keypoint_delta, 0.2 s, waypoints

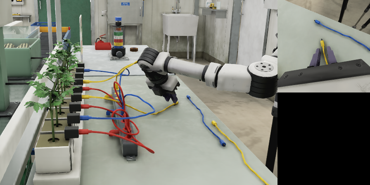R 130 396 1243, 41 76 50, 78 0 -63, 22. Base. Camera 432, 0 29 96, 100 -2 0

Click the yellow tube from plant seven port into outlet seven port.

R506501508498501500499501501 B500500500
